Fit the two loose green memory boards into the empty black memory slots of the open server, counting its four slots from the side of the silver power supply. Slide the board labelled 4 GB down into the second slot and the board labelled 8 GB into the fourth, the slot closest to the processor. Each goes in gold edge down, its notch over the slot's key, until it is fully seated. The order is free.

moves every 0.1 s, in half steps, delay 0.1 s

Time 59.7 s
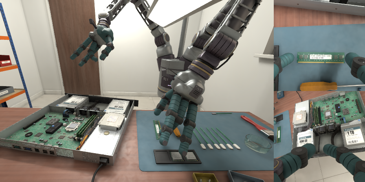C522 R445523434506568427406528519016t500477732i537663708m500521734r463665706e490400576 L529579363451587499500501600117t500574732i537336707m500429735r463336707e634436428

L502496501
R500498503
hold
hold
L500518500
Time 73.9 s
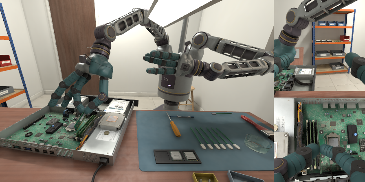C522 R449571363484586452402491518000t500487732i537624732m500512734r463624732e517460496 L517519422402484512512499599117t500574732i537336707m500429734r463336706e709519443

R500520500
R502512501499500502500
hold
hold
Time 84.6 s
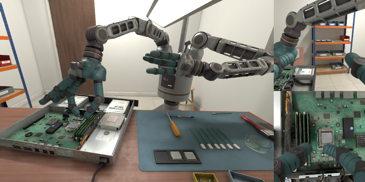C522 R443574366486590459402493517026t500466737i537659711m500520734r463664706e511473496 L517519421402484512512499599117t500574732i537336707m500429734r463336706e709519443

Rt500510495
R502492504t500509496
Rt500507497
hold
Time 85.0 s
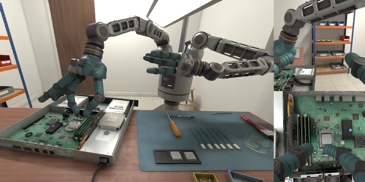C522 R443572365486590460402492517017t500474733i537659711m500520734r463664706e512473496 L517519422402484512512499599117t500574732i537336707m500429734r463336706e709519443

hold
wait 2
R500494503
hold
hold
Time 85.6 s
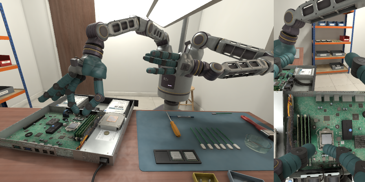C522 R443571365486590459402492517015t500477732i537659711m500520734r463664706e511474496 L517519422402484512512499599117t500574732i537336707m500429734r463336706e709519443

hold
R498478519497500500500 Lt500497500m500503500
R494456533494500501500 Lt500492500m500509500
R492434549492500501500e510380526 Lt500488500m500512500
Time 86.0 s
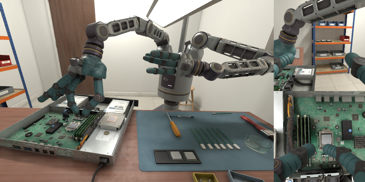C522 R443570367486590458402492517015t500477732i537659711m500520734r463664706e512464498 L517520421402484512512499599115t500573732i537336707m500430734r463336706e709519443

R487430561492500501500e508388532 Lt500488500m500512500
R482438575493500502500 Lt500489500m500512500
R477450591494500501500 Lt500488500m500512500
R477464604496502499500 L493498502495498496500t500488500m500512500
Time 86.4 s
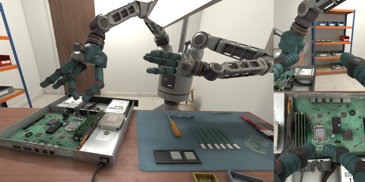C522 R440557379484586452402491518015t500477732i537659711m500520734r463664706e513436509 L517519422402484512512499599087t500560732i537336707m500445734r463336706e709519443

R472474610498502499500 L479500501488496493500t500488500m500512500
R475480610498500499500 L463502499480494490500t500488500m500512500
R472486610498498499500 L450504496474492485500t500487500m500512500
R472490610498500499500 L444506497469490481500t500487500m500512500
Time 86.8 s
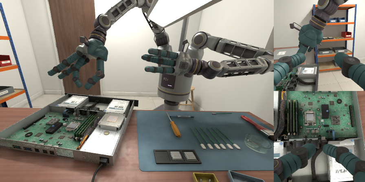C522 R435552401482583448402490519015t500477732i537659711m500520734r463664706e506419526 L512521421401489511510508599058t500546732i537336707m500459734r463336706e704516438

R472492610498500499500 L444506497466490478500t500487500m500512500
R475494610 L447508494467490477500t500487500m500512500
R473498611500498497500 L447510489467492477500t500487500m500512500
R475500610498498499500 L449510490467494477500t500497499i500501501m500503499r500501501
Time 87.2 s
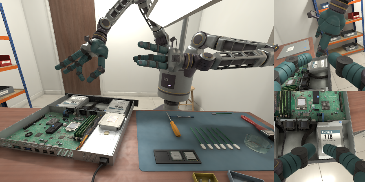C522 R430550423480582446402489519015t500477732i537659711m500520734r463664706e497410544 L500523419400505505507530595029t500531732i537336707m500474735r463336706e695502430

R475504613498500499500 L450510489467494477500t500496499i500506505m500505499r500508507
R479508611497500498500 L453510488467496477500t500496500i500499499m500502500r500499500
R482516610 L456512485469496475500t500496499i500501501m500504499r500501501
R485528603 L456514485467498474500i500506504r500505504
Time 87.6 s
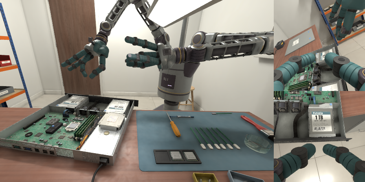C522 R425552445479580444403488519015t500477732i537659711m500520734r463664706e488406565 L490527416402520500510550586018t500525732i537338709m500479734r463339709e682483424

R496538586500498497500 L457512484467500474500t500501500i500498498m500499500r500498498
R504542567 L459514481468500472500t500499500i500501500m500502500r500501500
R506538551 L461514482470502474500i500504503r500504503
R505522532 L464512482470504474500i500508507r500509507
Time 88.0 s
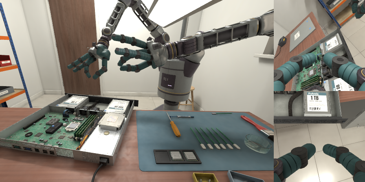C522 R424558460480580443402488519015t500477732i537659711m500520734r463664706e481408577 L482531412406534495519564574016t500524731i537339709m500480734r463339709e670465422

R503510515 L466514478471504472500t500500501i500495496m500499501r500495496
R502500504 L469512478471504472500t500499500i500494495m500501500r500494495
L473514479474504472500t500500501i500492493m500498501r500492493
L476514481475504473500
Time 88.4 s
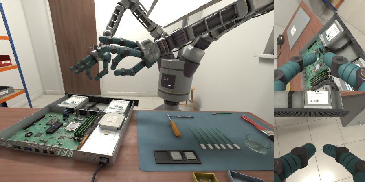C522 R424562464480580443402489519015t500477732i537659711m500520734r463664706e479410581 L474536407414549489535574557013t500523732i537339709m500482734r463338709e644437428

L478512480477504474500
L479512481479506475500
L482512481480506477500
L484512482480506477500
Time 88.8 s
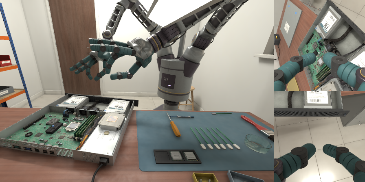C522 R424562464481580443402490518015t500477732i537659711m500520734r463664706e479410580 L469539402421560485550576543014t500523732i537336707m500480734r463336706e625422437

L484514482482506478500
L484514482482506478500
L485518480481508475500
L483516479481508475500
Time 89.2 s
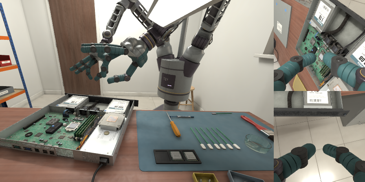C522 R424562464481580443402489519015t500477732i537659711m500520734r463664706e479410580 L465543398429568482562572530014t500523732i537336706m500480734r463336706e607415447

L483520476480510474500
L484524472478512470500
L481526470478514467500
L481526470479514468500
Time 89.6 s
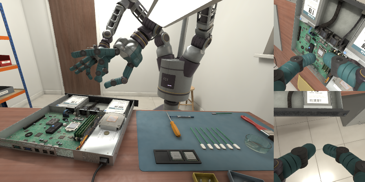C522 R424562464481580443402489519015t500477732i537659711m500520734r463664706e479410580 L461548392441578479577563513014t500523732i537336706m500480734r463336706e587413459

L485528468479514468500
L487530464479516468500
L486532463481516470500
L488538457484516469500
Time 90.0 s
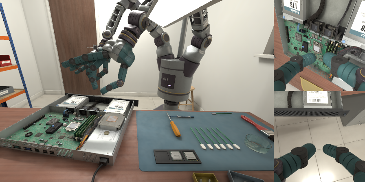C522 R424562464481580443402489519015t500477732i537659711m500520734r463664706e479410580 L458554384456586475589545495014t500523732i537336706m500480734r463336706e569421467

L489544453486514476500
L492546448488510483500
L497540455493504492500
L500530467
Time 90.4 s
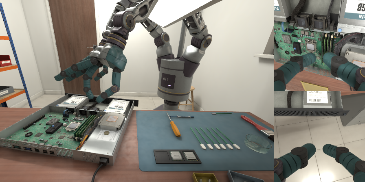C522 R424562464481580444402489519015t500477732i537659711m500520734r463664706e479410580 L455562374468590472594529483014t500523732i537336706m500480734r463336706e558435465

L502518481
L504508495
hold
hold
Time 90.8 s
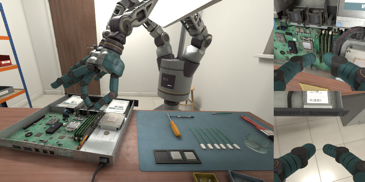C522 R424562464481580444402490519015t500477732i537659711m500520734r463664706e479410580 L455565370468590471594529484014t500523732i537336706m500480734r463336706e558437463

hold
hold
hold
R505498497 L507498498
hold
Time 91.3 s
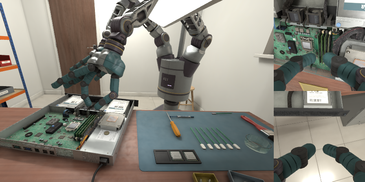C522 R424562464481580444402490518015t500477732i537659711m500520734r463664706e479410580 L455566370467590471594529484014t500523732i537336706m500480734r463336706e558437463

hold
L503496500
hold
L502496501
L499500507506500499500
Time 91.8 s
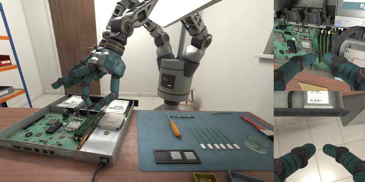C522 R425562464481580444402490518015t500477732i537659711m500520734r463664706e479410580 L456566370467590471594529484014t500523732i537336706m500480734r463336706e558437463

L494504513511502499500
L489508517517504498500
L484510523522506497500
L487512523525506497500
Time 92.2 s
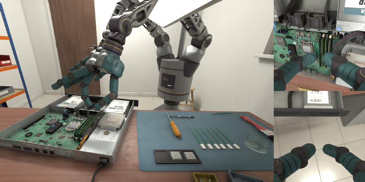C522 R425562464481580444402490518015t500477732i537659711m500520734r463664706e479410580 L454567373469593480595529485014t500523732i537336706m500480734r463336706e558444459

L487512520526504500500
L492516514523504500500
L497516508520504500500
L500516503517504501500
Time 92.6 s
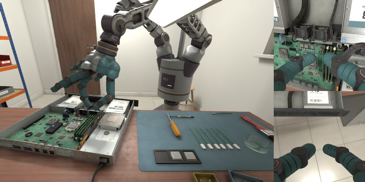C522 R425562464481580444402489519015t500477732i537659711m500520734r463664706e479410580 L451571377471596496595529486014t500523732i537336706m500480734r463336706e557460453

L503512500513502500500
hold
hold
L505496504
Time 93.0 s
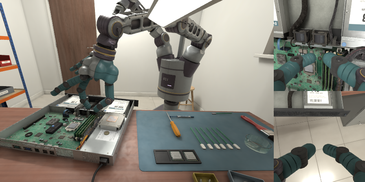C522 R425562464481580444402490518015t500477732i537659711m500520734r463664706e479410580 L451573377471596504595529487014t500523732i537336706m500480734r463336706e556471450

hold
L505500504
L505510504502500501500
L506520505
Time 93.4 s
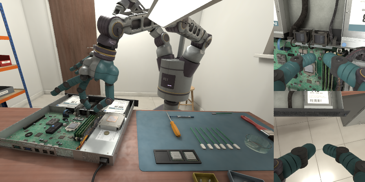C522 R425562464481580444402490518015t500477732i537659711m500520734r463664706e479410580 L451573377471596504595529487014t500523732i537336706m500480734r463336706e556470450

L508524503500500503500
L506520502
L504514501
L503516502t500501500
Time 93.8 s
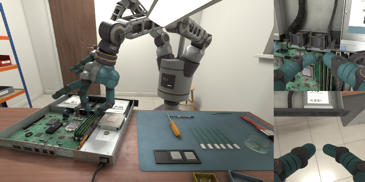C522 R425562464481580444402490518015t500477732i537659711m500520734r463664706e479410580 L451578377470595504594530487013t500522732i537336706m500480734r463336706e557472449

L503516502
L503516502t500503501
L503522502t500505502
L503526502497500500500t500506503
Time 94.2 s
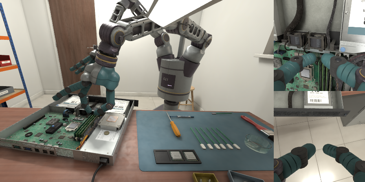C522 R425562464481580443402490518015t500477732i537659711m500520734r463664706e479410580 L451579377470595504595530487010t500519730i537336706m500480734r463336706e557472449

L502526501493500502500t500508503
L500524500492500504500t500510505
L501524498492498504500t500511505
L504522498492498501500t500513506
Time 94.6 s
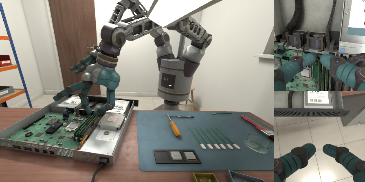C522 R425562464481580443402490518015t500477732i537659711m500520734r463664706e479410580 L451580378469595499594530487008t500517728i537336706m500480734r463336706e557467451

L505518497490500503500t500515507
L505518497492500501500t500516507
R501496498 L507520495494500501500t500517507
Lt500519507
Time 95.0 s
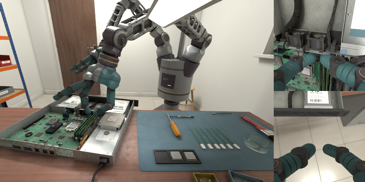C522 R425562464481580443402490518015t500477732i537659711m500520734r463664706e479410580 L451581378469595492594530486009t500517729i537336706m500480734r463336706e557458454

Lt500519507
Lt500520507
L509520492t500521508
L509512495t500522508
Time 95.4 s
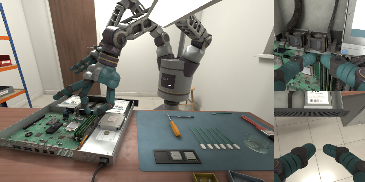C522 R425562464481580443402490518015t500477732i537659711m500520734r463664706e479410580 L450580378469595492594530486009t500518730i537336706m500480734r463336706e556458454

L510502497t500522508
L511496499503500500500t500522507
L513490500506502499500
L512486497510502497500t500519505
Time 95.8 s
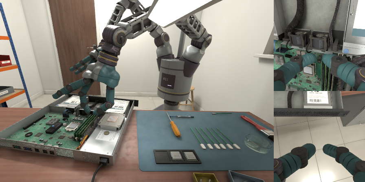C522 R424562464481580444402490518015t500477732i537659711m500520734r463664706e479410580 L450579378468594493594531486015t500524733i537336706m500480734r463336706e557457453

L514482496512502497500t500518504
L511480496514502498500t500515503
L511480496514502498500
R503496500 L510488497510502497500t500507501
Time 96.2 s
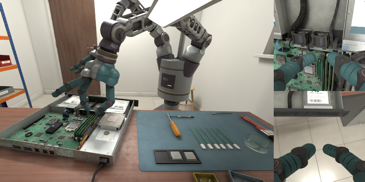C522 R425562464481580444402490518015t500477732i537659711m500520734r463664706e479410580 L450575378469595501594531487027t500536736i537336706m500480734r463336706e558466450

Lt500502500
L506500502t500499500
Lt500498499
Lt500495499
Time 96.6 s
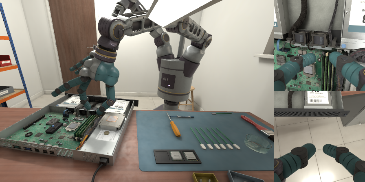C522 R425562464481580444402490518015t500477732i537659711m500520734r463664706e479410580 L451574377470595505594530487029t500538736i537336706m500480734r463336706e557471450

L504492501t500493498
L504488501497500500500t500488496
Lt500489496
hold
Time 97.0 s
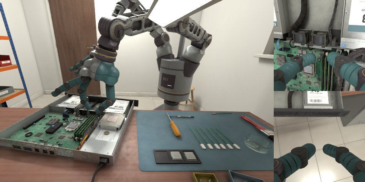C522 R424562464481580444402490518015t500477732i537659711m500520734r463664706e479410580 L451574377470595504594530487020t500529734i537336706m500480734r463336706e557468450

L504496501
hold
hold
hold
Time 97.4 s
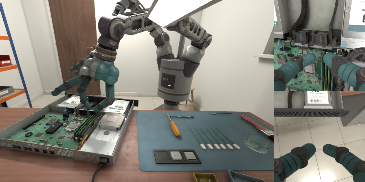C522 R425562464481580444402490518015t500477732i537659711m500520734r463664706e479410580 L451574377470595503595530487015t500523732i537336706m500480734r463336706e557469450

hold
hold
L505494504
L506494505
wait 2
L503498502
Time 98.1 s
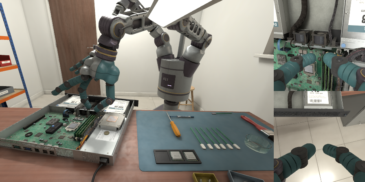C522 R425562464481580444402490518015t500477732i537659711m500520734r463664706e479410580 L451573378470595503594530487015t500523732i537336706m500480734r463336706e557467450

L503500502
L503508500
L503518500503500500500
L503522500
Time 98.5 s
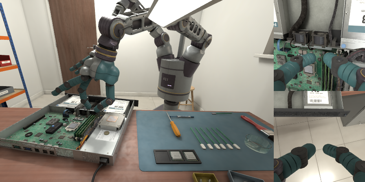C522 R425562464481580444402490518015t500477732i537659711m500520734r463664706e479410580 L451574378470595503595530487015t500523732i537336706m500480734r463336706e557468450

L504522501
L503514502
L506514502
L507518501
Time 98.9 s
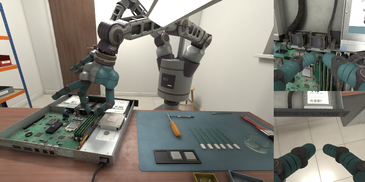C522 R425562464481580443402490518015t500477732i537659711m500520734r463664706e479410580 L451578377471595505595530487013t500521731i537336706m500480734r463336706e556475449

L510520500t500503502
L513520500499500502500
L514524498t500507504
L512524497497500500500t500509504
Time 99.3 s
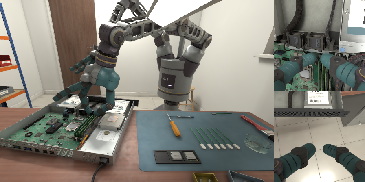C522 R425562464481580443402490518015t500477732i537659711m500520734r463664706e479410580 L452580377470595504595530487007t500516729i537336706m500480734r463336706e557472449

L508522496497500500500t500513505
L507520495496500502500t500515506
L508520493496500502500t500517507
R503498500 L509520492t500519507
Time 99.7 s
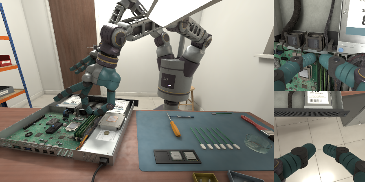C522 R425562464481580443402490518015t500477732i537659711m500520734r463664706e479410579 L452580377470595501595530487006t500514728i537336706m500480734r463336706e557467450

L507520491497500500500t500521508
Lt500522508
Lt500523508
L506514492t500523508
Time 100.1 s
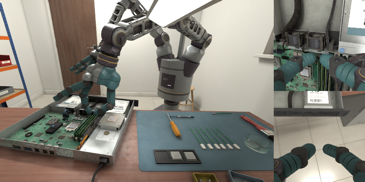C522 R425562464481580443402490518015t500477732i537659711m500520734r463664706e479410580 L452580377470595499595530487008t500516729i537336706m500480734r463336706e557466451

L501504496t500524508
L501496498t500524508
L506490499503502500500t500522507
L511484499
